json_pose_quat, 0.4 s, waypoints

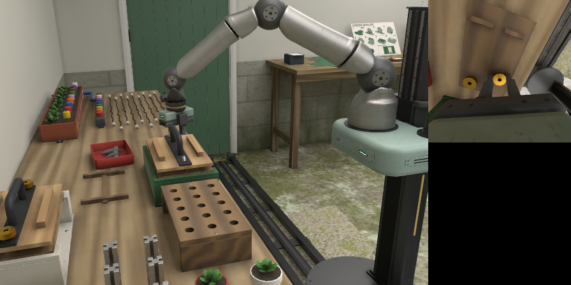R 636 -217 25, 0 0 -100, -92 -39 -1, 27. Camera 849 1090 486, -24 -91 -33, -96 26 -3
{"arm": {"position": [0.636, -0.217, 0.025], "rotation": [0.003, -0.833, 0.553, -0.001], "gripper": 0.027}}

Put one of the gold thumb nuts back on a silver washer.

{"arm": {"position": [0.652, -0.166, 0.114], "rotation": [0.001, -0.882, 0.472, -0.001], "gripper": 0.022}}
